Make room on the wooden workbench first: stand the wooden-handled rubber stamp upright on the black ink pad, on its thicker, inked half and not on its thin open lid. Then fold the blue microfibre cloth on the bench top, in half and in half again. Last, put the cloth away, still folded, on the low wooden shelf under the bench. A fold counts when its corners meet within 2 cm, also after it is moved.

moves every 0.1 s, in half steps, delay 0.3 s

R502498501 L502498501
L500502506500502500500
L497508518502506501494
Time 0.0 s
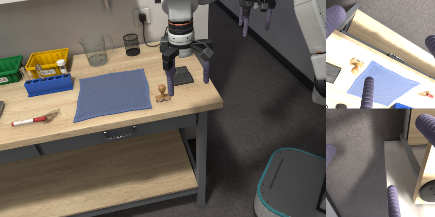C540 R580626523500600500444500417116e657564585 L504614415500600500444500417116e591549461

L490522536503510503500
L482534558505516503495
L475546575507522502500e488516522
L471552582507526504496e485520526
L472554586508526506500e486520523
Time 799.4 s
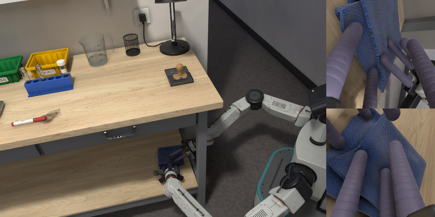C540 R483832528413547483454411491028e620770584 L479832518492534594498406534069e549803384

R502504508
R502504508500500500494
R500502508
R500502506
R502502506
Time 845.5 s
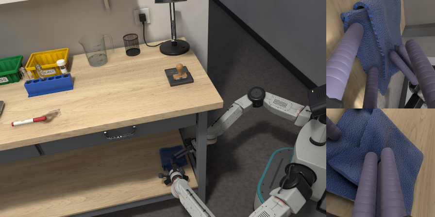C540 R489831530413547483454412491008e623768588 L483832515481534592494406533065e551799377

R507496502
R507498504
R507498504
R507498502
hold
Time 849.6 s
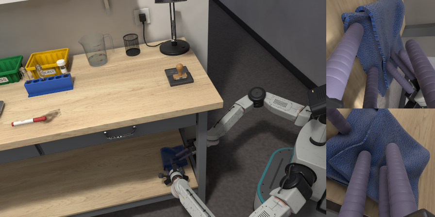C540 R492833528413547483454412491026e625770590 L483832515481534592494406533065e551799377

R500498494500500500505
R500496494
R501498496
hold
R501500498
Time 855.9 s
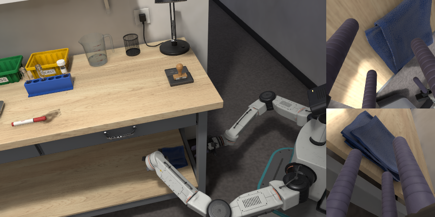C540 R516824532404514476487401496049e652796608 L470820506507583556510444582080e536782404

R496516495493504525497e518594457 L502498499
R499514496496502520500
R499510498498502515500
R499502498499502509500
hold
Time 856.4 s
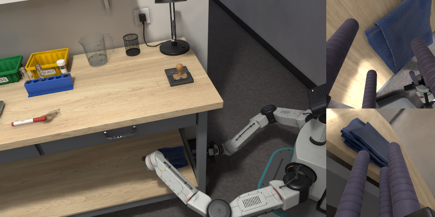C540 R515830532403490480510401502030e657819600 L470820506507583556510444582080e536782404

hold
R499496511
R497496524
R493496538
R491496547
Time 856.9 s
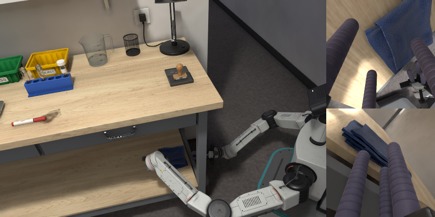C540 R515831531403483481517401503030e658825596 L470820506507583556510444582080e536782404

R492496549e509494510
R492494549
R492496549
R490494551
R492498549
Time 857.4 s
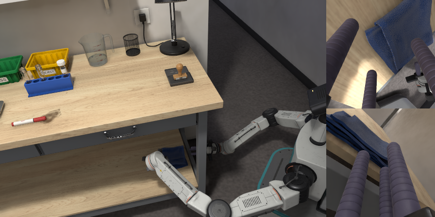C540 R513831541403483481517402503030e660823599 L470820506507583556510444582080e536782404

R492496549
R493496540
R496498528
R498496513
R499496504
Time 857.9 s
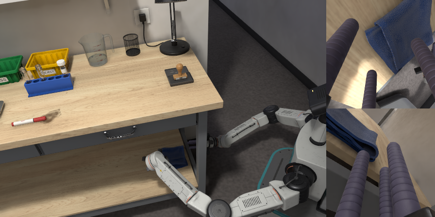C540 R511830555403483481517402503030e661819602 L470820506507583556510444582080e536782404

hold
hold
R500494500501500502520
R500490500501500502540e501506496
R502488499
R502490499
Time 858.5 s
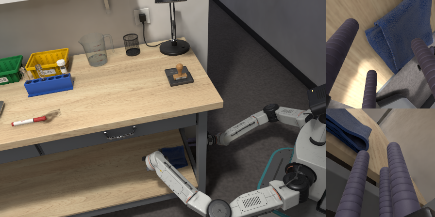C540 R510830559403483481517401503030e661817603 L470820506507583556510444582080e536782404

R500492500
hold
hold
hold
R509492501500500500504 L503494489500500500503
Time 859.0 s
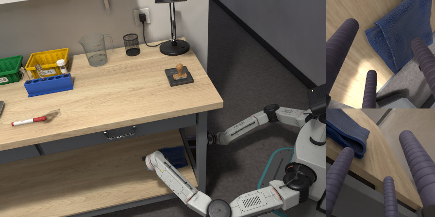C540 R510828559403482481517402503070e661817603 L470820506507583556510444582080e536782404

R520484504500500500512 L504490474500500500507
R531474507 L508484451
R540468509498500501508 L512480436500500500510
R547464509 L512478423
R548464508500500500508 L513478421500502500506
R547464509 L513476419
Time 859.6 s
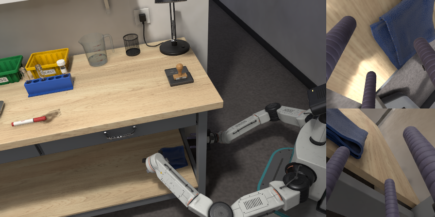C540 R514826560403483481517402503082e665816605 L471819500507583556510444582087e538781398

R547466509500500500508e545486516 L513476419500500500505e526496448
R547466509 L513476419e525498453
R544468507501498502503 L513478419499500498505
R535472506 L512478421
R524482503 L511480428
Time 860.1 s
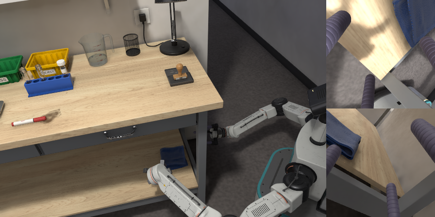C540 R526816562403483481517401503106e677810611 L474813478506583556510444582103e545778381

R511490501 L509484447498502501500
L507490467
L504494484
L503496495500500500503
hold
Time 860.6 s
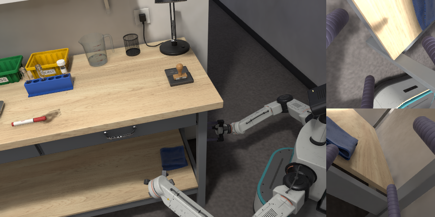C540 R534811564403482481517402503109e685807614 L477808458506583556510444582108e553776370

hold
hold
hold
hold
hold
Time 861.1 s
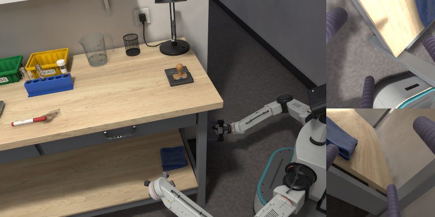C540 R534811564404482480517402503109e685807614 L477807456506583555510444582111e554775369

hold
hold
hold
hold
hold
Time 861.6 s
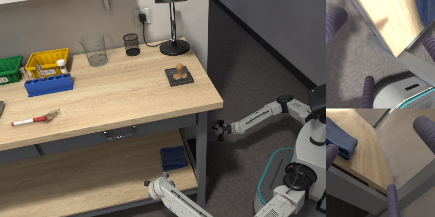C540 R534811563404482480517402503109e685807614 L477807456506583555510444582111e554775369

hold
hold
hold
hold
hold
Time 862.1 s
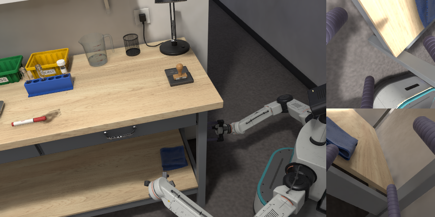C540 R534811563404482480517402503109e685807614 L477807456506583555510444582111e554775369

done
